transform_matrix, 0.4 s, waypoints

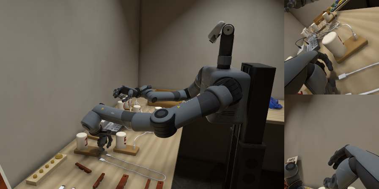R 588 -105 256, 32 87 -36, 82 -7 56, 34, tips 17 21 123, 26 72 125, 6 72 125, -13 40 67. L 628 110 34, 0 0 -100, 17 98 0, 11, tips 17 -27 107, 26 -66 109, 6 -44 75, -13 -40 66. Base. Camera 357 1090 607, 8 -96 -26, -100 -9 3
right matrix: -0.468 0.822 0.324 0.588 0.483 -0.069 0.873 -0.105 0.740 0.565 -0.365 0.256; gripper: 0.034; thumb: 0.017 0.021 0.123; index: 0.026 0.072 0.125; middle: 0.006 0.072 0.125; ring: -0.013 0.040 0.067
left matrix: -0.985 0.173 0.002 0.628 0.173 0.985 0.002 0.110 -0.002 0.002 -1.000 0.034; gripper: 0.011; thumb: 0.017 -0.027 0.107; index: 0.026 -0.066 0.109; middle: 0.006 -0.044 0.075; ring: -0.013 -0.040 0.066
base: 0.000 0.000 0.000

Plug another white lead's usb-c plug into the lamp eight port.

right matrix: -0.468 0.822 0.324 0.588 0.483 -0.069 0.873 -0.104 0.740 0.565 -0.365 0.256; gripper: 0.035; index: 0.025 0.073 0.125; middle: 0.006 0.073 0.125
left matrix: -0.986 0.164 0.001 0.618 0.164 0.986 -0.007 0.113 -0.002 -0.007 -1.000 -0.001
